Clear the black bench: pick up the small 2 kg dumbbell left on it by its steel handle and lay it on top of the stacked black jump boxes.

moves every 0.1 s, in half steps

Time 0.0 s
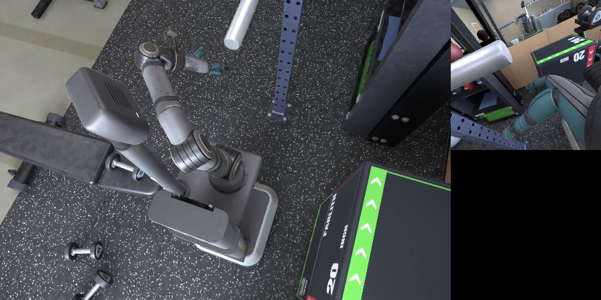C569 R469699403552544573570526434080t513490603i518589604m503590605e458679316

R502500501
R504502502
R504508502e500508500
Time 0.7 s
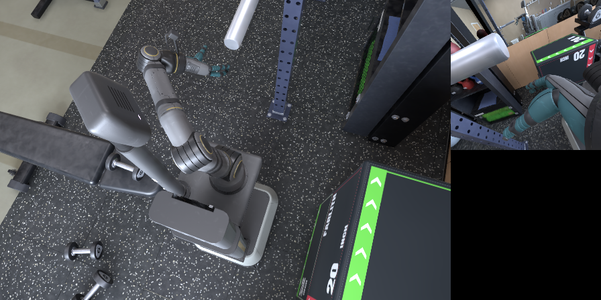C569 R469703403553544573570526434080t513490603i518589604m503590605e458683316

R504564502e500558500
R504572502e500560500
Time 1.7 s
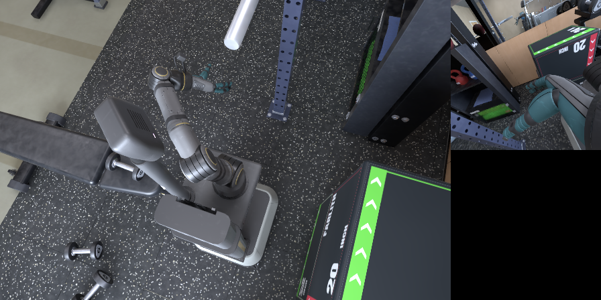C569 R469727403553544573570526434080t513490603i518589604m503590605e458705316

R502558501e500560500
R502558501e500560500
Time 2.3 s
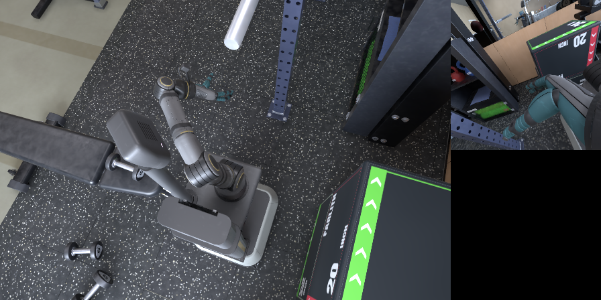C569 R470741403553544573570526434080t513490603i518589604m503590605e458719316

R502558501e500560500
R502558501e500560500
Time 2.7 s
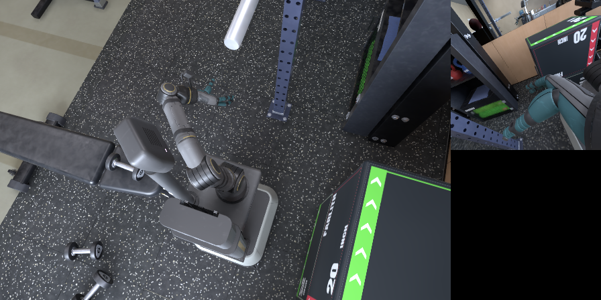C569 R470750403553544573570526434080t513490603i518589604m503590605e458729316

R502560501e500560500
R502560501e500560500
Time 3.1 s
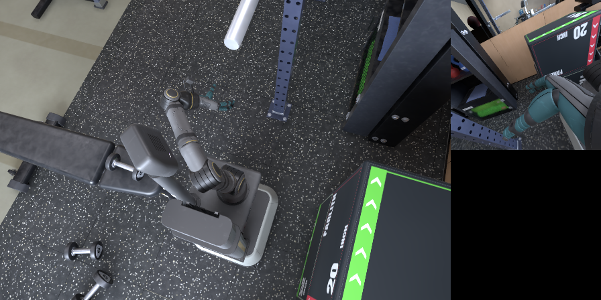C569 R469760403553544573570526434080t513490603i518589604m503590605e458738316

R502548501e500560500
R502538501e500550500
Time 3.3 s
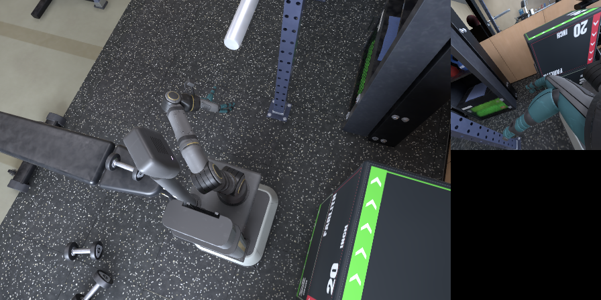C569 R469764403552544573570526434080t513490603i518589604m503590605e458742316

R504526502e500534500
hold
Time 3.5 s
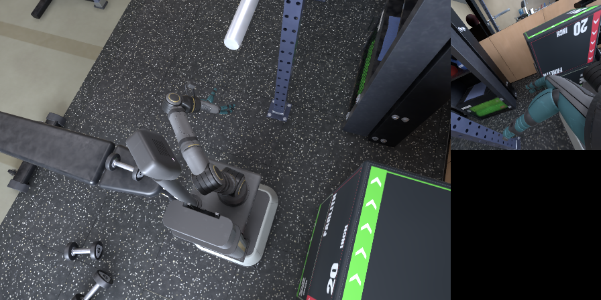C569 R469766403552544573570526434080t513490603i518589604m503590605e458746316

hold
hold
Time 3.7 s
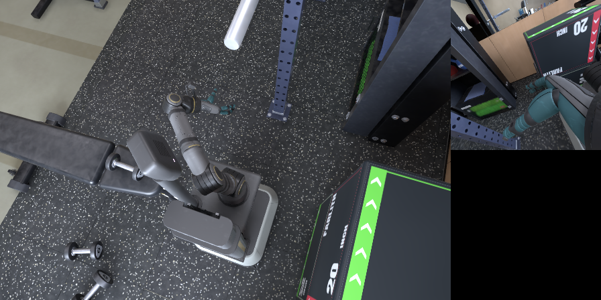C569 R470767404553544573570526434080t513490603i518589604m503590605e458747316

hold
R495508506496490498500t500501500i500499500m500499500
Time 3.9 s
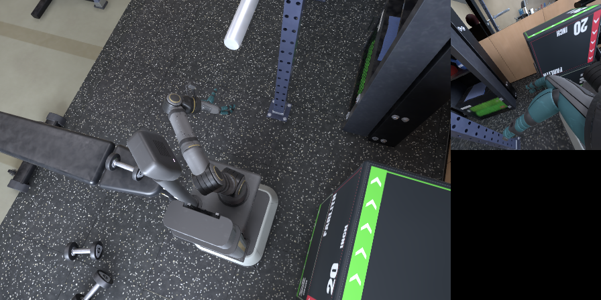C569 R470767404552544573570526434080t513490603i518589604m503590605e458747316

R489514514493480497500t500506501i500494501m500493500
R477522524487466494500t500511501i500488501m500488500
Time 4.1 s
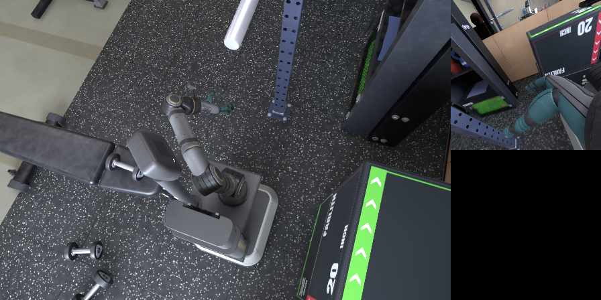C569 R468768405549545575574524437080t513493604i518585605m503586605e458747315

R469528532484454492500t500515501i500486501m500488500
R458532540483442489500t500509500i500492500m500493500
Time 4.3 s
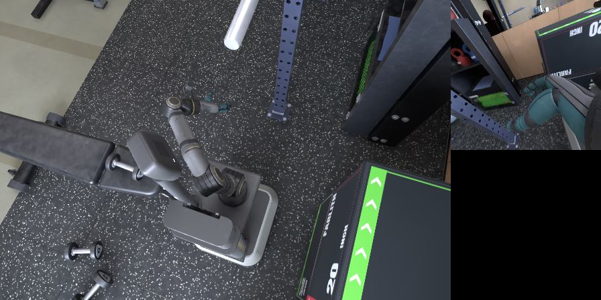C569 R466770407541547578582519446062t513502605i518576606m503578605e459747315

R447536545480434486500t500510500i500495500
R436538549482430482500t500501500i500499500m500498500
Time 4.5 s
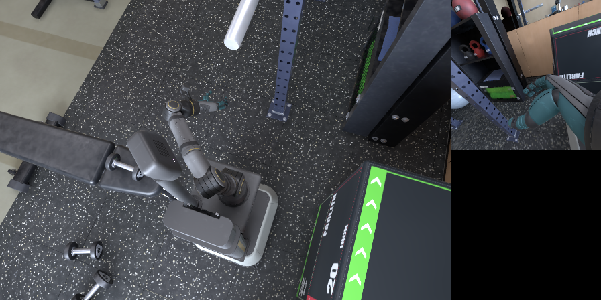C569 R461773411528550582591514460056t513506605i518574605m503577605e460747313

R429540550481430480500t500506500i500497500m500498500
R423542549484428479500t501516499i500490500m500494500
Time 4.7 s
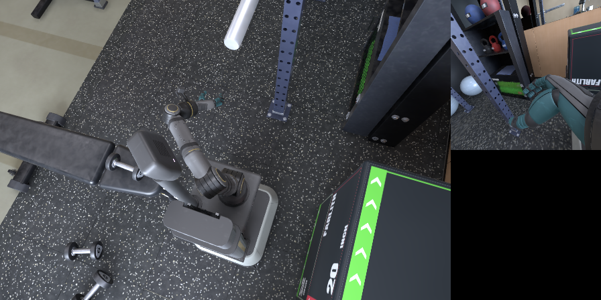C569 R455776415516553583597507477053t513508605i518573606m503575605e461747313

R417544547484428479500t500501500i500501500m500499500
R411544546485428477500t500496500i500502500m500498500
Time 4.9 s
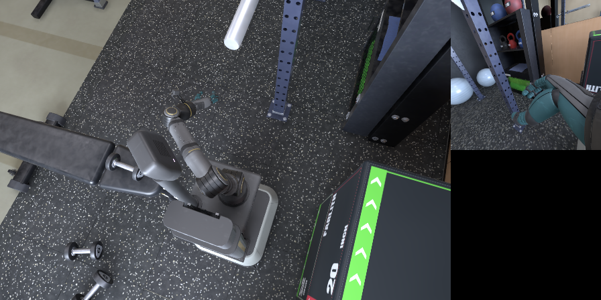C569 R448780419503556583600501496045t513514605i518570606m503573605e462746314

R406544543487428476500
R401544539488428474500
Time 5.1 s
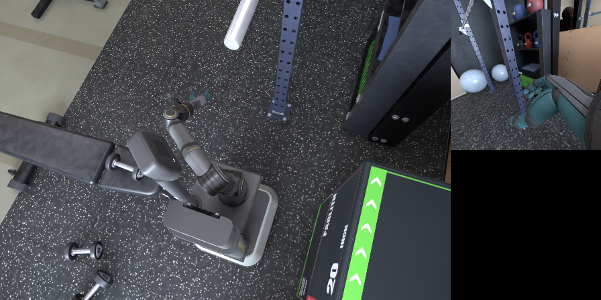C569 R441783422492559580599494515052t513508605i518573606m503573605e463746315

R396544536491428473500
R393544533493428472500
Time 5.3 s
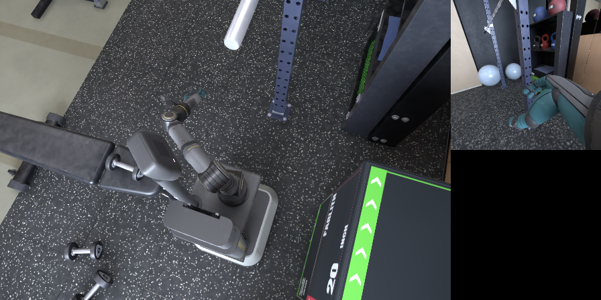C569 R432787425481562576594488533053t513507605i518573606m503573605e464745318

R390546529495428473500t500499500
R387546523498426472500
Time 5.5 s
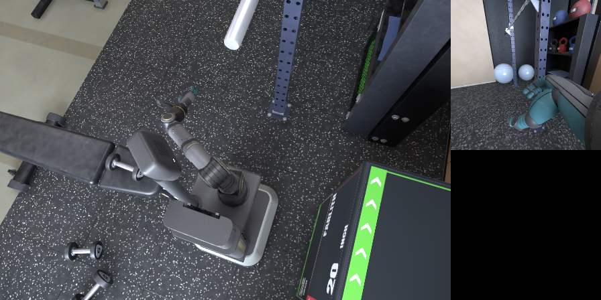C569 R424790427472565571584481550053t513507605i518573606m503573605e464745321

R384546519500426473500
R384548515502428472500
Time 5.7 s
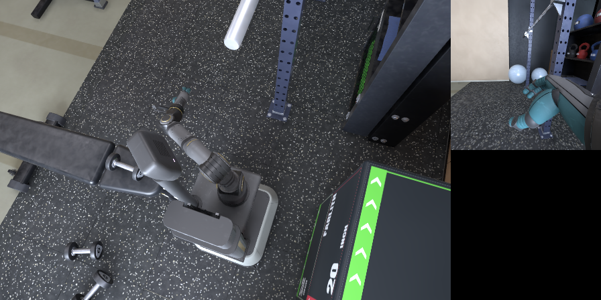C569 R414794428464568565571475565054t513506605i518573606m503573605e465744325

R384548510504428473500
R382548505507428472500
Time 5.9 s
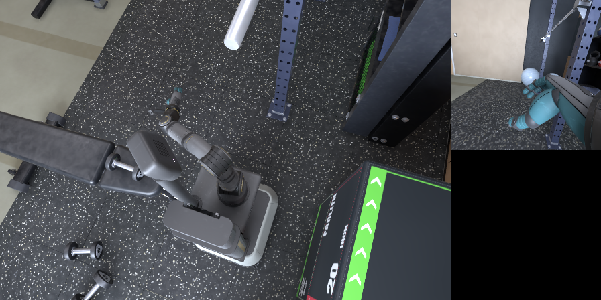C569 R405798429458570558556470577054t513506605i518573606m503573605e466744331

R382546501509428473500
R385546495510428474500
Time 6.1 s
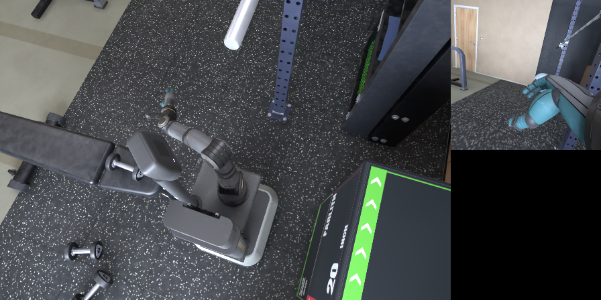C569 R396801429453572551538464585054t513506605i518573606m503573605e466745338

R384546491514428476500e509522600
R389548486516428477500
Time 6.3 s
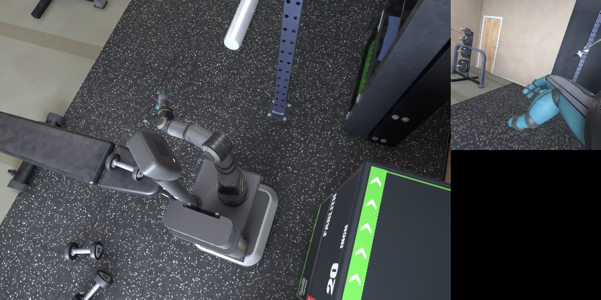C569 R387805428450574544518459590054t513506605i518573606m503573605e467746345

R389548482518428477500
R393546477521428479500
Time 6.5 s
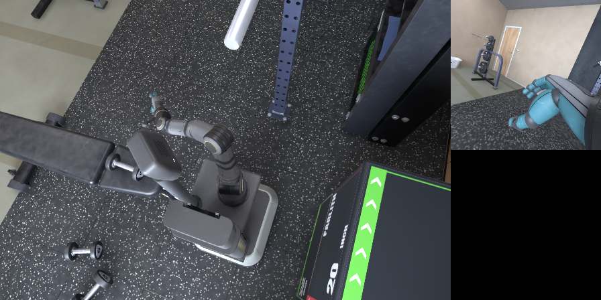C569 R378809426447576538498455589054t513506605i518573606m503573605e467748353

R398548473522428482500
R402548468524428483500
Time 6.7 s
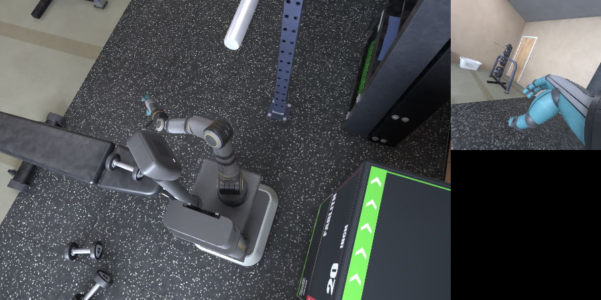C569 R370813424445577532479450584054t513506605i518573606m503573605e466751359

R406550465526430484500
R410548461527430486500
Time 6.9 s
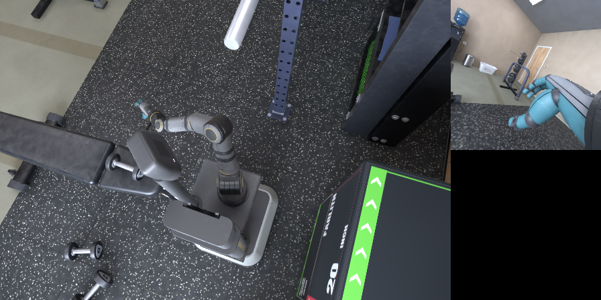C569 R362817421443578526462447575054t513506605i518573606m503573605e466755366

R414548458528430487500
R420548454529430490500
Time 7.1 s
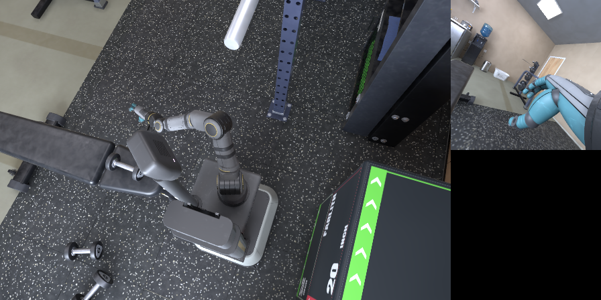C569 R355821418442578521446443563054t513506605i518573606m503573605e465760372

R426550451530430492500
R434550448531430495500
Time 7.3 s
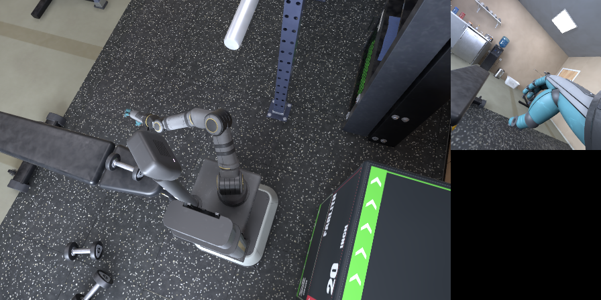C569 R349825413440579516434441547054t513506605i518573606m503573605e464767378

R441550447531430500500
R448548446532430502500
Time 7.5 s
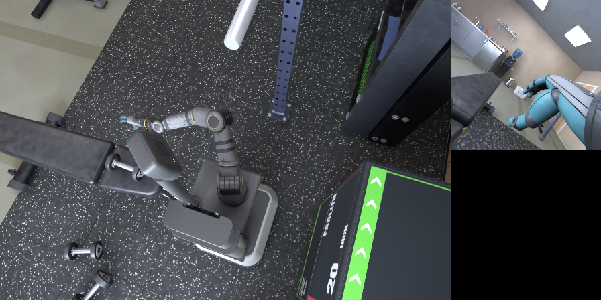C569 R344829408439578511427438528054t513506605i518573606m503573605e464775385

R455548445533430505500
R463548444532432507500
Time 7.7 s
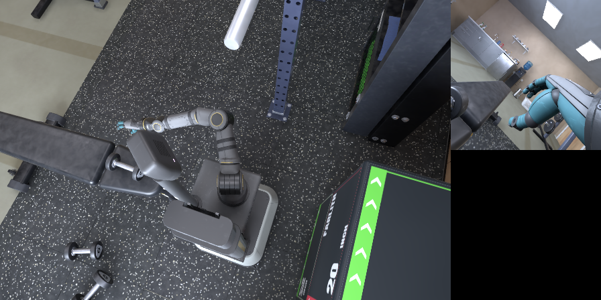C569 R340833403437577505423436508054t513506605i518573606m503573605e465788391

R471550446533432509500e498714528
R481552448532434511500e481708502
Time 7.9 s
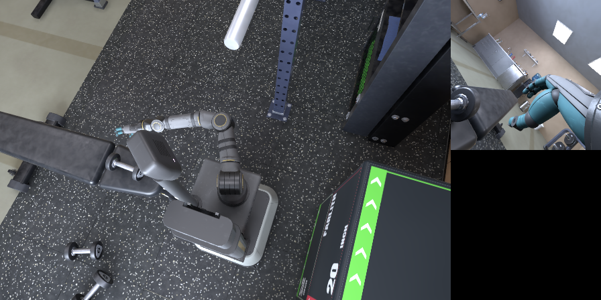C569 R337837398435576500425435489054t513506605i518573606m503573605e465803394

R488554447531434513500
R494556444530432517500e459640469
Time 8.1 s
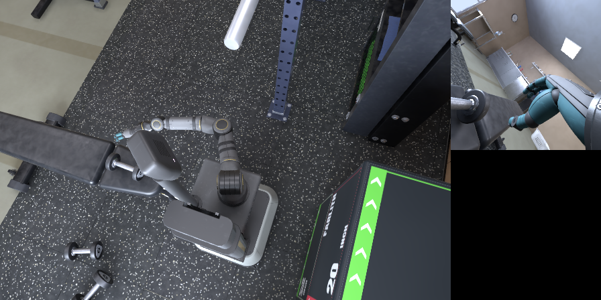C569 R336841394433574495430435470054t513506605i518573606m503573605e463818394

R500556440527432518500e453594468
R506552441524436518500e455554474
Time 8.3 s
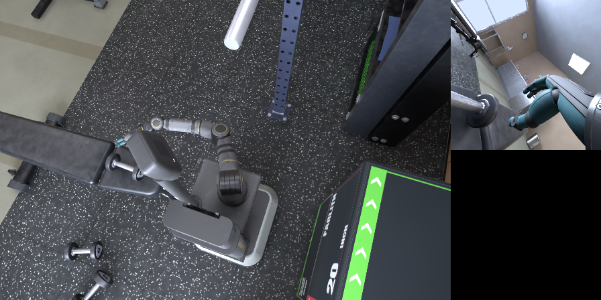C569 R336846389431572488440435454054t513506605i518573606m503573605e460827391

R510546447522442519500e458524482
R510536456518452518500e464506487
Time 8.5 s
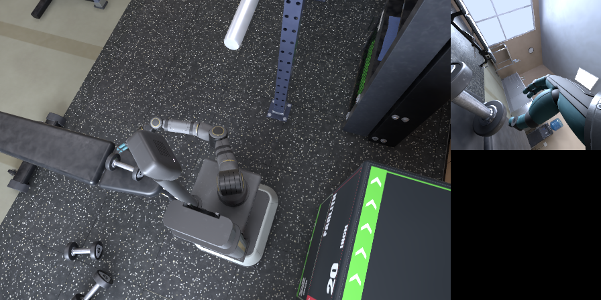C569 R337849384430569481451435442054t513506605i518573606m503573605e456830389

R509526467513462515500e469496491
R509514478
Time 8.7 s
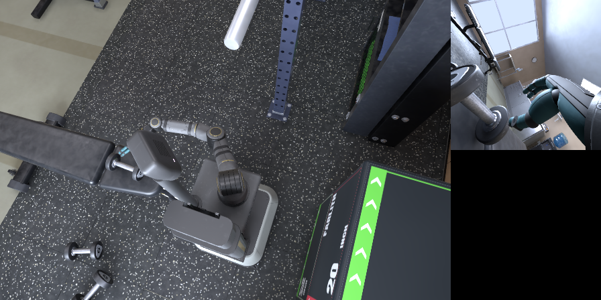C569 R337852382430567477460435435054t513506605i518573606m503573605e454830389

R506506487505486504500
hold
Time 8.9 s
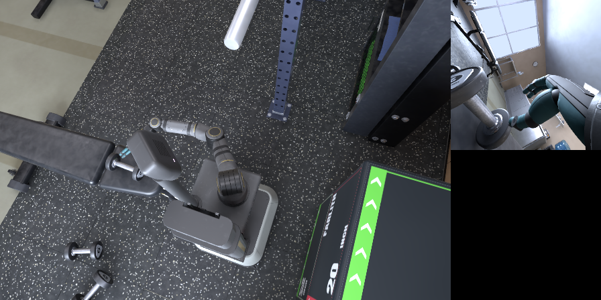C569 R338852381430566475463436433054t513506605i518573606m503573605e453830388

hold
R502500501500500500500
hold
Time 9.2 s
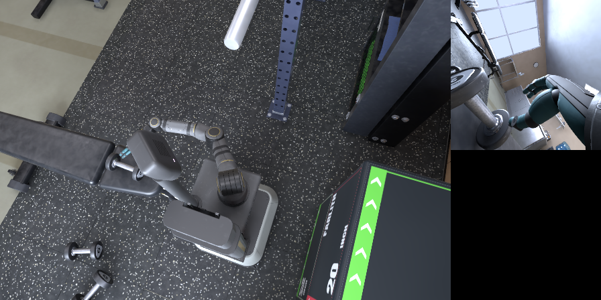C569 R338852381430567475463436433054t513506605i518573606m503573605e453830388

R500502500
R487516498
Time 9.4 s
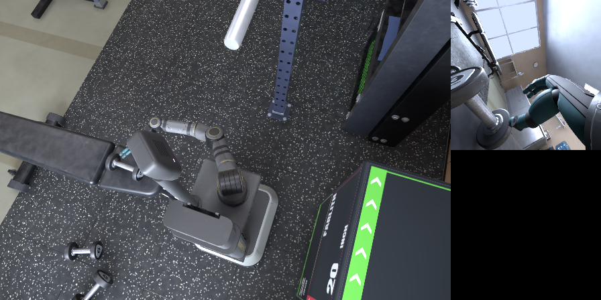C569 R338852381430567475463436433054t513506605i518573606m503573605e453830388

R476536495e466500488
R462562486e448502479
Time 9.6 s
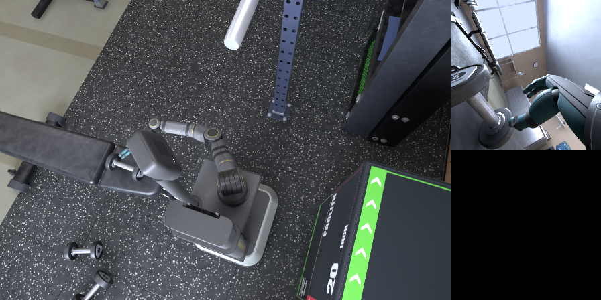C569 R335855380430567475463436433054t513506605i518573606m503573605e451830387

R455580478500500500500e437506469
R455592465e436512462
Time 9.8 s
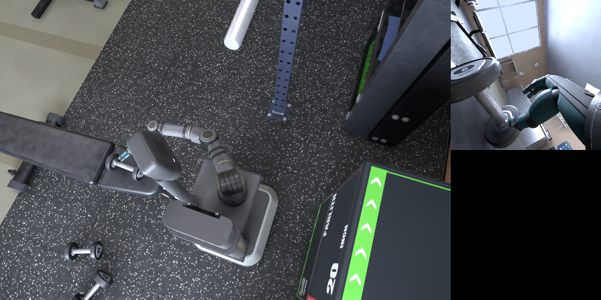C569 R332862378430567474464436433054t513506605i518573606m503573605e446830386

R460594454t500502500i500498500m500497500e439514461
R470586452t500504500i500496500m500495500e449516464
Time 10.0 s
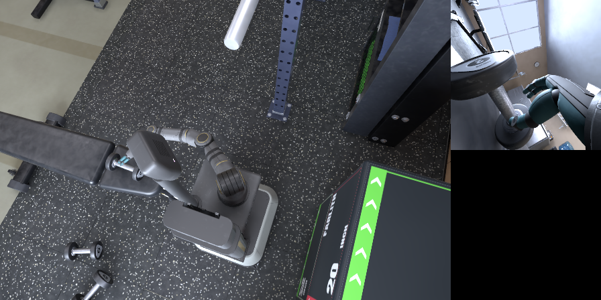C569 R329869375430567474464436433052t513507605i518572606m503572605e441831382

R477572456m500496500e460514467
R483554465t500504500i500498500m500499500e471512473
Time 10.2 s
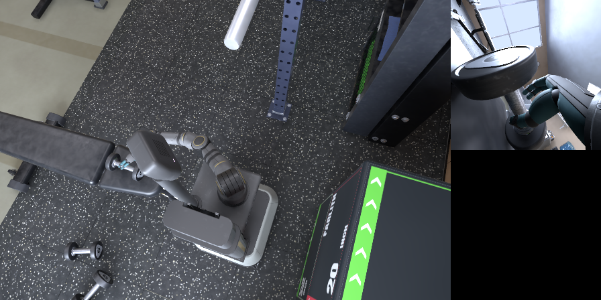C569 R327875371430567475463436433047t513509605i518569606m504569605e438833380

R490538475t501515498i500491499m500495499e478508481
R494522484t500503500i500498500m500498500
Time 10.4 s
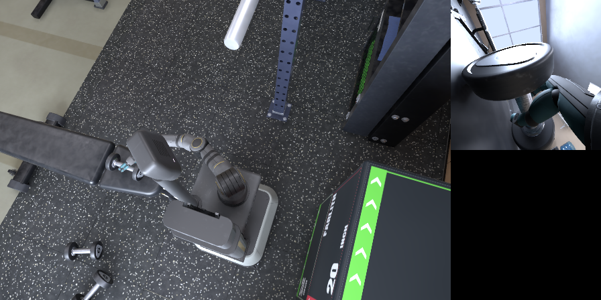C569 R326878370430567475463436433038t513516604i518565605m504567605e436833378

Rt500498500i500501500m500499500
Ri500504500m500502500
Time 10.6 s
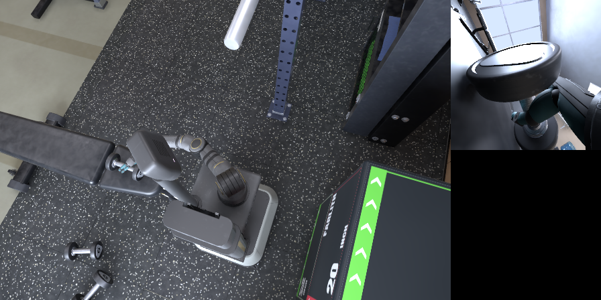C569 R326879369430567475463436432040t513514604i518567605m504567605e435834377

hold
Rm500501500
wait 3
R502496501
hold
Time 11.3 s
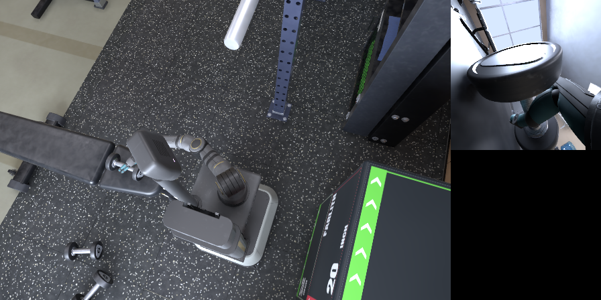C569 R326879369430567475463436433045t513511605i518568605m504568605e435834377

hold
R502496501
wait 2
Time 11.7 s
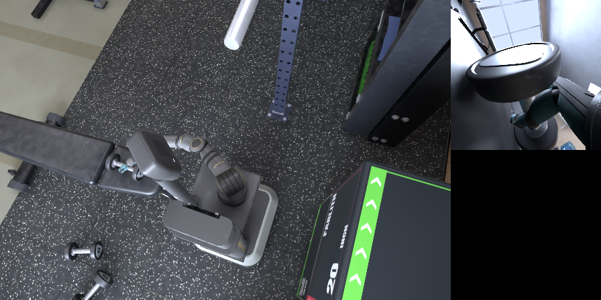C569 R326879369430567475463436433045t513511605i518568605m504568605e435833378

hold
Rt500503500i500497500m500497500
Rt500505500i500495500m500495500
Rt500505500i500495500m500495500
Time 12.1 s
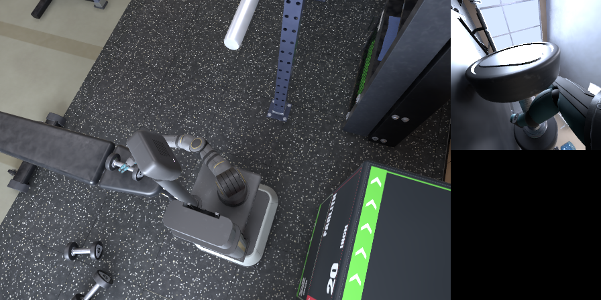C569 R326879369430567475463436433041t513513605i518566605m504566605e435833378

Rt500505500i500495500m500495500
Rt500504500i500495500m500495500
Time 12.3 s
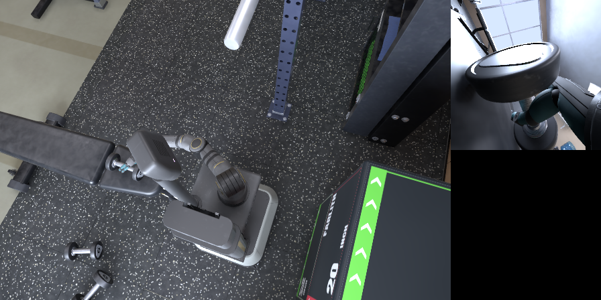C569 R326879369430567475463436433035t513515605i518563605m504563605e435833378

Rt500504500i500495500m500495500
Rt500504500i500495500m500495500
